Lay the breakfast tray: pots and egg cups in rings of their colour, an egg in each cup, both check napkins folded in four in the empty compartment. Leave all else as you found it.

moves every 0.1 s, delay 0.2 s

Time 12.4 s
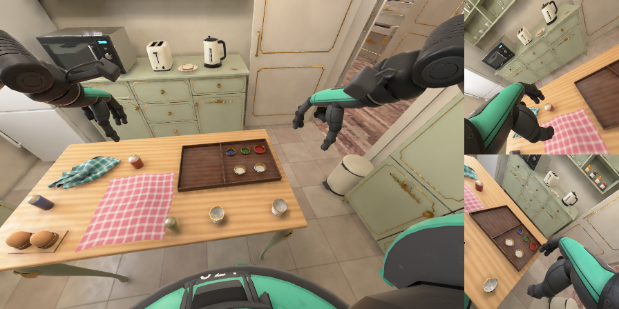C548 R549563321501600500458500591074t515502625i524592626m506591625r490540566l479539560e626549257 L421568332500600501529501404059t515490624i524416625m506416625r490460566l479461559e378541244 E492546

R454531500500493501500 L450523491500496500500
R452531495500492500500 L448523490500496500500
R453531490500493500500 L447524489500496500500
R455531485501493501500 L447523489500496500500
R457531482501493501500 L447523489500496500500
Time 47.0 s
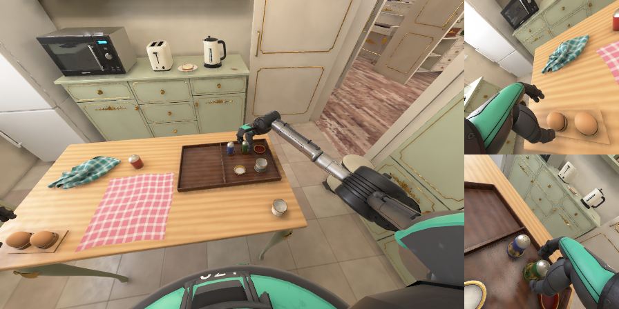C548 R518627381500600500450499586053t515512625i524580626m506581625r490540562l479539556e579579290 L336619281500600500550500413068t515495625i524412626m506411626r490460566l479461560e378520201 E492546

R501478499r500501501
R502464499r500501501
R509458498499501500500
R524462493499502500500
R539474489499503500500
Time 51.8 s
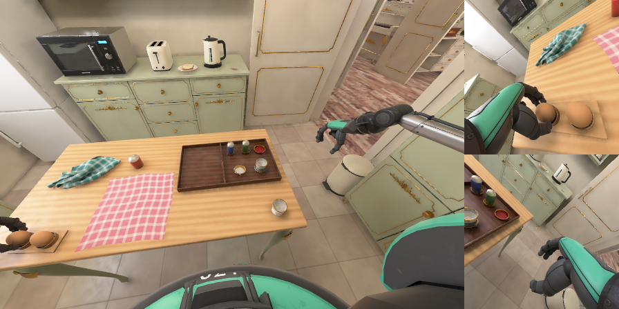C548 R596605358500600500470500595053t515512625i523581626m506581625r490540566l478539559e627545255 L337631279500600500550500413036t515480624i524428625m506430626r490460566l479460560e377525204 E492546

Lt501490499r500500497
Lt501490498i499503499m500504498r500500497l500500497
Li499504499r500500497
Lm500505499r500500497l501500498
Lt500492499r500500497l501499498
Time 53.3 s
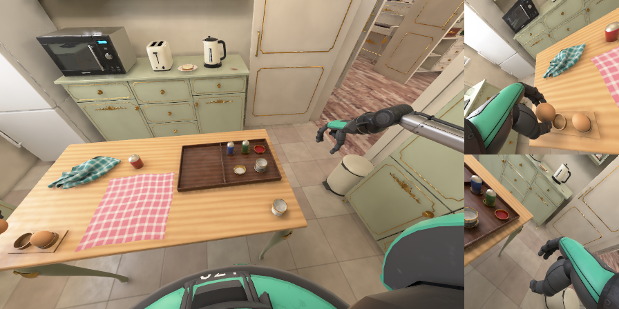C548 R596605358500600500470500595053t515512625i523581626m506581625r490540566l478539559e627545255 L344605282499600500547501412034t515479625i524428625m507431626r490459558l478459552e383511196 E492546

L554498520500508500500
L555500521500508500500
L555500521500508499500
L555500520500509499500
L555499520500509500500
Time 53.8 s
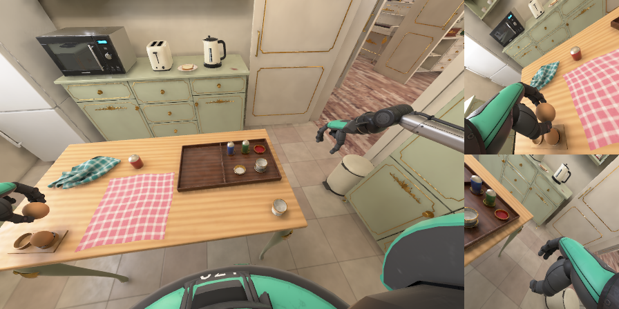C548 R596605358500600500470500595053t515512625i523581626m506581625r490540566l478539559e627545255 L368604291499600500535501406034t515479625i524428625m507431626r490458558l478459552e382512195 E492546

L554499520500509500500
L554499521500508499500
L554500520500508499500
L555500520500508500500
L554500520500509500500
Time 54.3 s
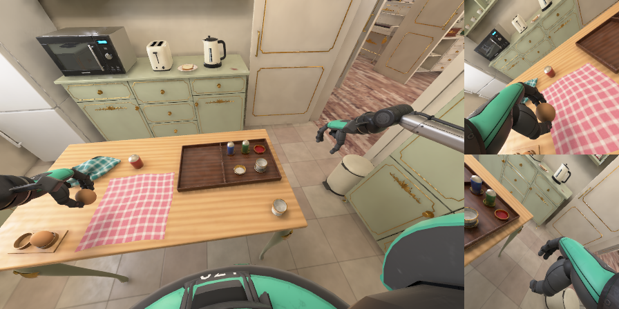C548 R596605358500600500470500595053t515512625i523581626m506581625r490540566l478539559e627545255 L396604302500600500521500402034t515479625i524428625m507431626r490458558l478459552e378521202 E492546

L555500520500509500500
L554499520500509500500
L554499520501508500500
L554499520501508499500t502492498m499505498r499499499e508537545
L555499520500508499500e512534548
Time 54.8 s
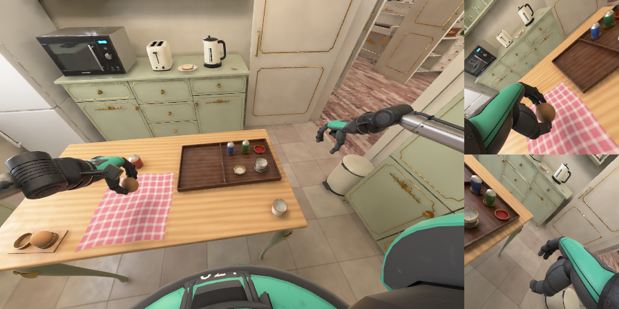C548 R596605358500600500470500595053t515512625i523581626m506581625r490540566l478539559e627545255 L424604313500600500505500400034t515479625i524428625m507431626r490458558l478459552e374538219 E492546

L554499521500509500500
L554500520500509500500
L554500520501508500500t499492499m500504499
L555499520501508500500
L555499520501508500500
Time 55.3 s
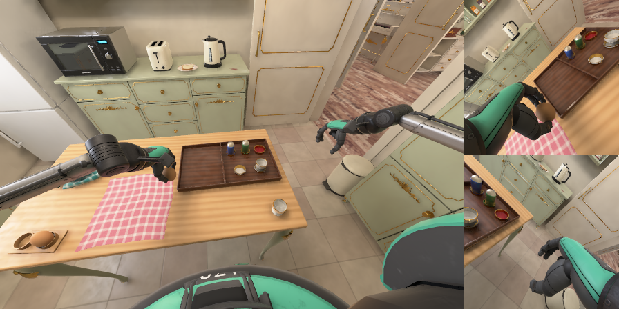C548 R596605358500600500470500595053t515512625i523581626m506581625r490540566l478539559e627545255 L452604323500600500491500400034t517479624i524428625m506431625r490458557l478458552e381555243 E492546

L554499520500508500500
L554499520500508500500e537510540
L554499520501509499500e539506537
L554499520501509499500e541504533
L554499520501508499500e543503530
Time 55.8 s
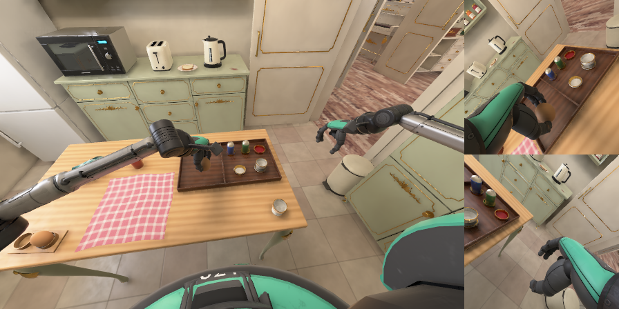C548 R596605358500600500470500595053t515512625i523581626m506581625r490540566l478539559e627545255 L480604334499600500476500403034t516479624i524428625m506431625r490458557l478458552e399565265 E492546

L554499520501508499500e545500528
L554500520500508500500
L554499520500508500500
L554499520501508499500
L552500519501508499500
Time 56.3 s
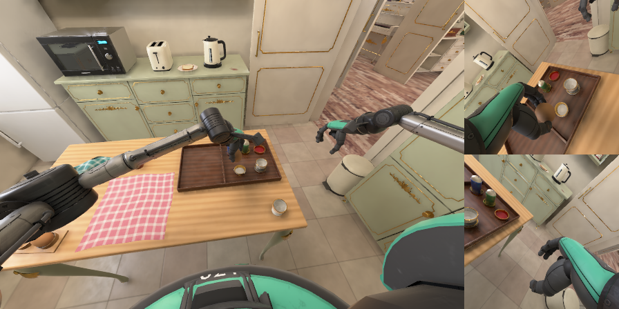C548 R596606358500600500470500595053t515512625i523581626m506581625r490540566l478539559e627545255 L508604345499600499462499407034t516479624i524428625m506431625r490458557l478458552e421566281 E492546

L548500518501507499500
L537499514501506499500e536490508
L526499510501504499500e523488506
L512499506501502499500e511491504
Le503497502
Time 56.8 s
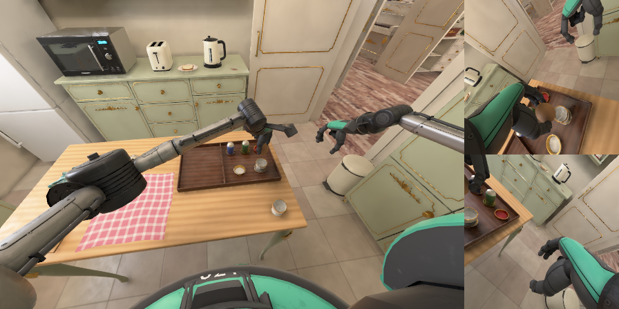C548 R596606358500600500470500595053t515512625i523581626m506581625r490540566l478539559e627545255 L532604354499600500450499413034t516479624i524428625m506431625r490458557l478458552e447561289 E492546

hold
L499500500
L500501500
L500508500e499498501
L499518500e498496502
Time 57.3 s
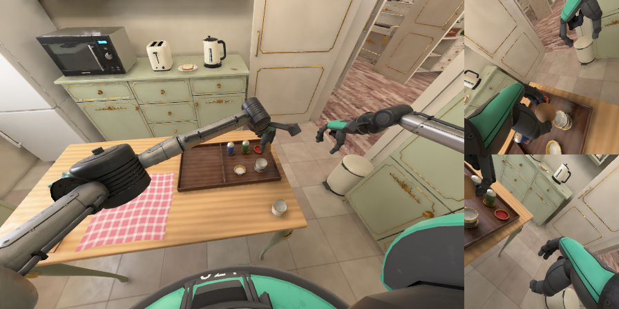C548 R596606358500600500470500595053t515512625i523581626m506581625r490540566l478539559e627545255 L533604354500600500450500413034t516479624i524428625m506431625r490458557l478458552e448561289 E492546

L498528501e499495502
L498535501e501501500
L499531501
L500526500
L500518500
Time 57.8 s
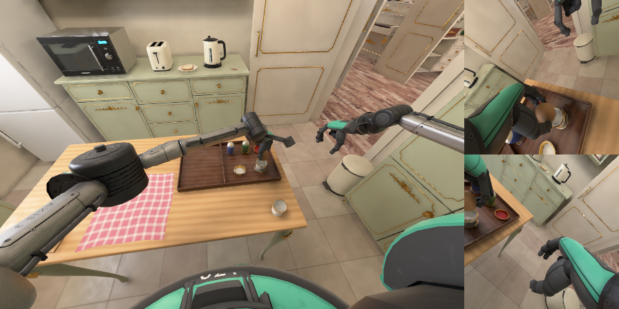C548 R596606358500600500470500595053t515512625i523581626m506581625r490540566l478539559e627545255 L533617355500600500450500413034t516479624i524428625m506431625r490458557l478458552e448559290 E492546

L499516499
L500509500t499492499
hold
hold
hold
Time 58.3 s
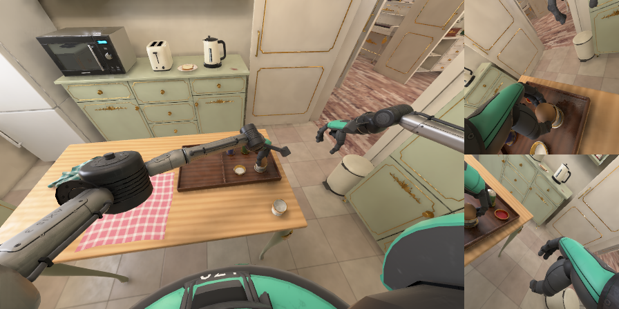C548 R596605358500600500470500595053t515512625i523581626m506581625r490540566l478539559e627545255 L533624355500600500450500413034t515479625i524429625m506431625r490458557l478458552e449563288 E492546

R495500494500497500500t500496500i500504500m501504500 Lt500495499i500502499m500502499
R488501488500494500500t500491500i500510500m501510500 Lt500499500i500501500m500501500
R479501480500489500500t500490500i500510500m500510500 Lt500501500i500499500m500499500
R473502473500485500500m500507500 Lt500501500i500498500m500498500
R468502468500483500500 Lt500502500i500497500m500498500
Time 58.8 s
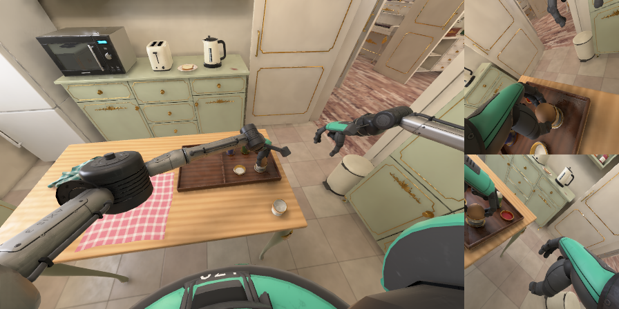C548 R593606355500600500464500593066t515507625i523588626m507587625r490540566l478539559e628542254 L533624355500600500450500413035t514480625i524428625m506431625r490458557l478458552e449563288 E492546

R466503466499482500500 Lt500503500i500497500m500497500
R465503466499481501500 Lt500506500i500494500m500492500r500500502l500500502
R465503466500480501500 L500499500t500511500i500489500m500487500l500502504
R465502466500480501500 L500491499m500488500r500502506l500501503
R465502465499481501500 L499480499t501506500m501493500l501502503
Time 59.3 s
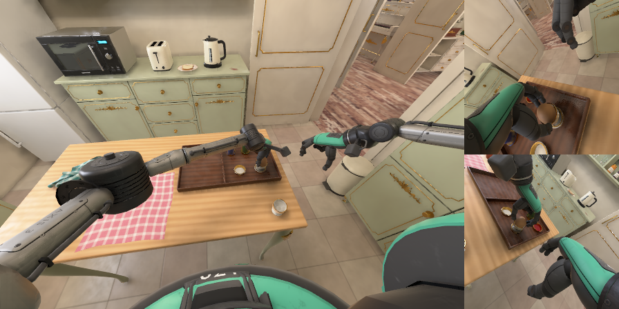C548 R576607339500600500437500578075t515502625i523591626m506592625r490540566l478539559e628525253 L533624355500600500450500413046t514484625i524423625m506424625r490458558l478459553e449563288 E492546

R465502466499481501500 L495465498r500500503l501501503
R465503466500481500500 L489457496500499500500t500501500i500498500m500498500r500500502l501501503e482482507
R465503466500481500500 L473465490500496500500t500503500i500496500m500496500r500500502e467486503
R466504466500481500500 L457481484499492501500l500500502e454494496
R468506469499481501500 L446494480499490500500i500498500m500498500r500500502e447501489
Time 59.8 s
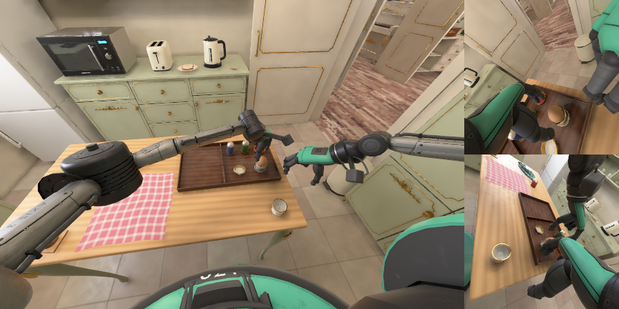C548 R557609320500600500413500550075t515502625i523591626m506592625r490540566l478539559e628524253 L528609353500600501452501412065t515493625i524413625m506413625r490459564l479461559e441558290 E492546

R472510473499482501500 L444499478499490500500e447504484
R479518480500488500500 L443501478499491501500e449501481
R485525485500493500500 L444502477499491501500
R492526492 L445502477499491501500
R497522496 L445502478499491500500
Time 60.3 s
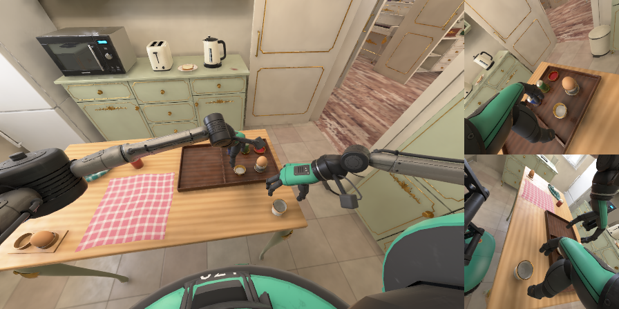C548 R545615308500600500404500527075t515502625i523592626m506592625r490540566l478539559e629535253 L503607343500600501466501406068t515495625i524411625m506411625r490459566l478461560e420558284 E492546

R499513499 L444501478499491500500e457495468
L443502478499490501500e459492465
L444502478499490501500e462490463
L444502478499491501500e464489459
L444503477499491500500e466487455
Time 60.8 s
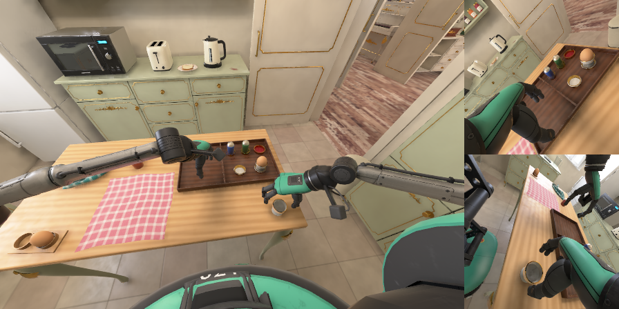C548 R543623306500600500403500526075t515502625i523591626m506592625r490540566l478539559e628546253 L475608332500600501482501402068t515495625i524411625m506411625r490459566l478461560e397557268 E492546

L444501477499490500500
L445501478499490500500
L445501478500491501500
L445502478500491501500
L445502478499491500500
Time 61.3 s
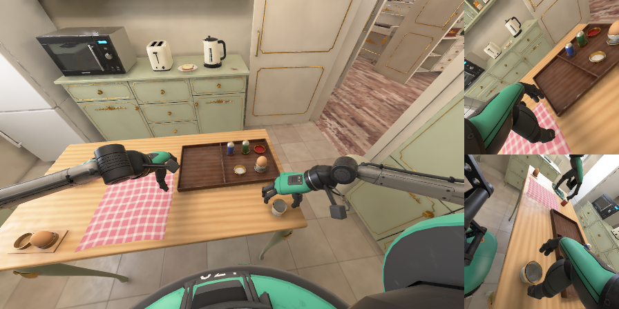C548 R543623306500600500403500526075t515502625i523591626m506592625r490540566l478539559e628545253 L444608319500600501500501400068t515495625i524411625m506411625r490459566l478461560e378548240 E492546

L445501478499491500500
L445501478500491500500
L446501478500491500500
L445501478499491500500
L445501479499490501500
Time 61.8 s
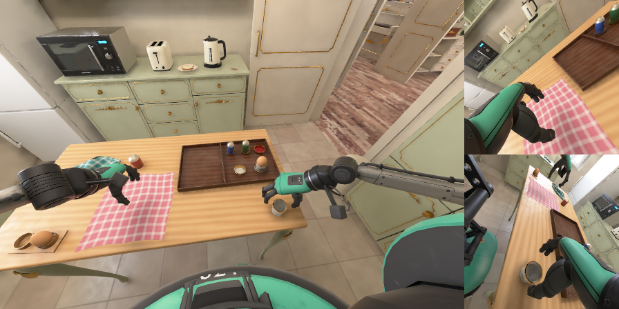C548 R543623306500600500403500526075t515502625i523591626m506592625r490540566l478539559e628545253 L416609307500600501516501401068t515495625i524411625m506411625r490459566l478461560e374535215 E492546

L445501479500490501500e508481465
L445501478500491500500
L445501478500491500500
L445501478500491500500
L445501479500491500500
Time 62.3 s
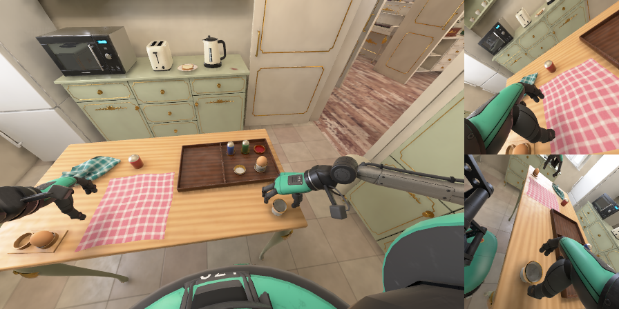C548 R543623306500600500403500526075t515502625i523591626m506592625r490540566l478539559e628545253 L388609296500600500532500405068t515495625i524411625m506411625r490459566l478461560e379524198 E492546

L445501478500491500500
L446502479500490500500e506492490
L451508481499491500500e502498495
L459515484500493500500
L474521490500496501500
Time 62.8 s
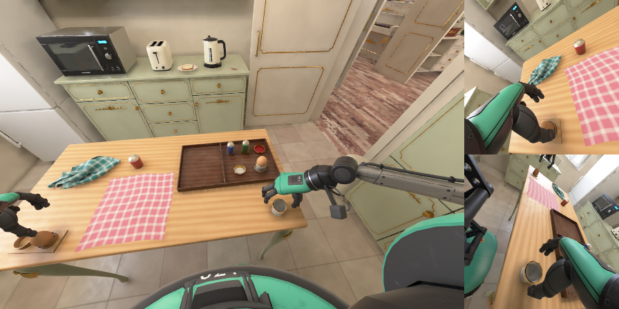C548 R543623306500600500403500526075t515502625i523591626m506592625r490540566l478539559e628545253 L361611285500600500547500412068t515495625i524411625m506411625r490459566l478461560e382519192 E492546

L488522495
L498513499
hold
hold
hold
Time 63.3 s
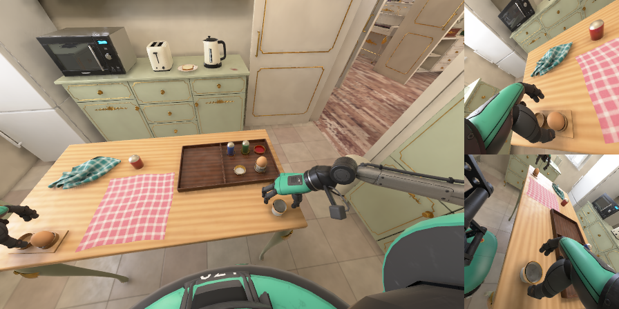C548 R543623306500600500403500526075t515502625i523591626m506592625r490540566l478539559e628546253 L354619282500600500550500413068t515495625i524411625m506411625r490459566l478461560e381522194 E492546

R501507500t500501500i500498500m500497500
R503515500t500504500i500496500m500495500
R502520499
R501519499i500497500 L500500500
R500512500i500499500m500498500
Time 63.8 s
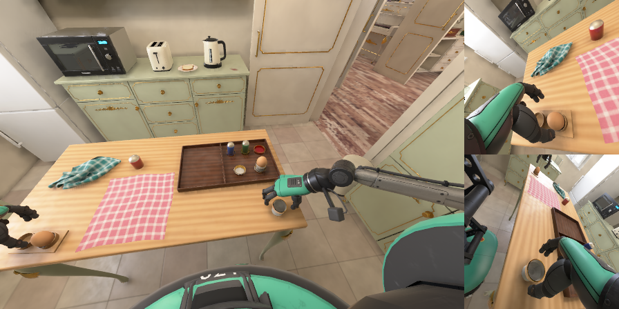C548 R544628306500600500403500526068t515504625i523588626m506588625r490540566l478539559e627549252 L354619282500600500550500413068t515495625i524411625m506411625r490459566l478461560e381522194 E492546

Rt500506500i500497500m500496500r500500498l501500498
Rt500499500i500501500m500499500r500500501l501500500
Rt500504500i500498500m500498500r500500499
Rt500501500m500498500r500500501l500500501
Rt500503500i500496500
Rt500500499i501500500m500499500
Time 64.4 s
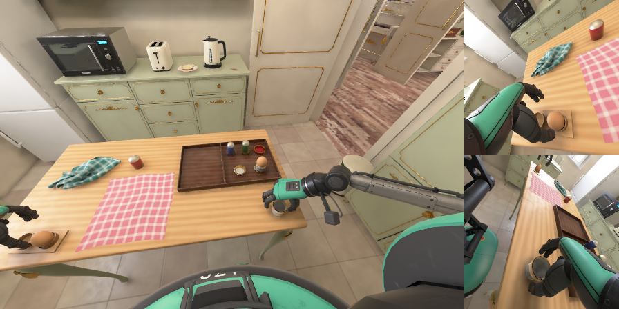C548 R544631306500600500403500526060t515509625i523585626m506584625r490540565l479539559e627552252 L354619282500600500550500413068t515495625i524411625m506411625r490459566l478461560e381522194 E492546

Rt500505500i500498500m500497500r500500499l500500499
Rt500499500i500501500m500499500r500500501l500500501
Rt500504500i500497500m500497500r500500499l500500499
Rt500502500i500498500r500500501l500500501
Rt500504500i500495500m500495500
Rt500504500i500495500m500495500
Rt500504500i500495500m500495500
Rt500504500i500495500m500495500
